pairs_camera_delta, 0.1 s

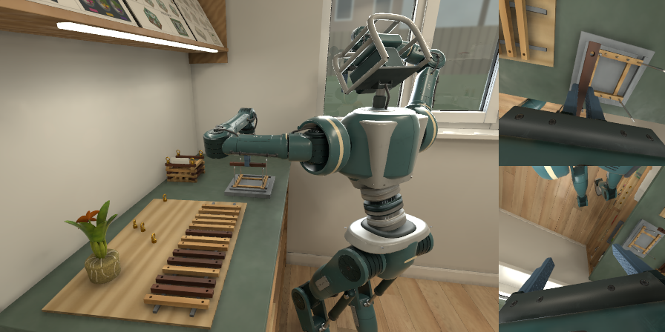R 450 -330 1175, 2 94 34, -89 17 -43, 110. L -8 -14 1210, 2 94 33, 18 -33 93, 15. Base. Camera 550, -2 -94 -34

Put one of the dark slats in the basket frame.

R: position x=+0 y=+0 z=+1 | L: position x=+2 y=-2 z=+14 rotation rx=-0.4 ry=+0.0 rz=+0.0 grip=-15 | base forward=+0 left=+0 turn_left=+0.0
